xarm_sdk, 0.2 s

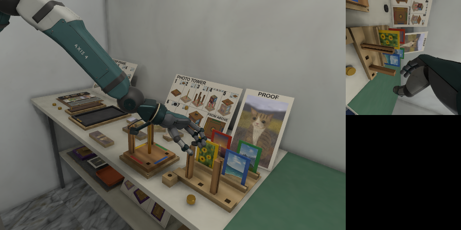R -108 -694 196, -63 -44 -64, 54 -84 4, 39, tips 15 20 124, 21 74 125, 4 74 125. Base. Camera -619 -454 535, 88 -28 -39, -28 -96 5
arm.set_servo_cartesian([-107.9, -694.0, 196.4, 176.6, 50.3, 30.3])
arm.set_gripper_position(347)
arm.move_thumb(15.3, 19.7, 124.4)
arm.move_index(20.8, 74.0, 125.5)
arm.move_middle(3.6, 73.9, 125.0)
base.move(0.0, 0.0, 0.0)

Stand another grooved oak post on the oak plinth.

arm.set_servo_cartesian([-110.2, -708.2, 192.3, 176.5, 50.3, 30.3])
arm.set_gripper_position(350)
arm.move_thumb(15.6, 20.0, 124.4)
arm.move_index(20.7, 74.0, 125.5)
arm.move_middle(3.6, 74.0, 125.0)
base.move(-0.3, 0.0, 0.0)
